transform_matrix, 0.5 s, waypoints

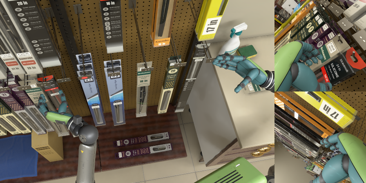R 419 -119 1485, -23 96 17, 97 21 10, 96, tips 15 -12 123, 21 106 124, 4 106 125, -13 107 122, -28 104 102. L 585 483 1243, 100 8 -3, 8 -100 0, 56, tips 15 -11 125, 21 -82 125, 4 -82 125, -12 -83 122, -27 -85 109. Camera 54 269 2260, 42 -11 -90, -21 -98 2
right matrix: -0.059 0.972 -0.227 0.419 -0.192 0.212 0.958 -0.119 0.980 0.100 0.175 1.485; gripper: 0.096; thumb: 0.015 -0.012 0.123; index: 0.021 0.106 0.124; middle: 0.004 0.106 0.125; ring: -0.013 0.107 0.122; little: -0.028 0.104 0.102
left matrix: 0.032 0.077 0.997 0.585 0.000 -0.997 0.077 0.483 0.999 -0.003 -0.032 1.243; gripper: 0.056; thumb: 0.015 -0.011 0.125; index: 0.021 -0.082 0.125; middle: 0.004 -0.082 0.125; ring: -0.012 -0.083 0.122; little: -0.027 -0.085 0.109

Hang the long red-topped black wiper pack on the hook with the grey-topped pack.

right matrix: -0.059 0.972 -0.227 0.419 -0.192 0.212 0.958 -0.119 0.980 0.100 0.174 1.486
left matrix: 0.032 0.138 0.990 0.620 0.002 -0.990 0.138 0.484 0.999 -0.003 -0.032 1.242; index: 0.021 -0.083 0.125
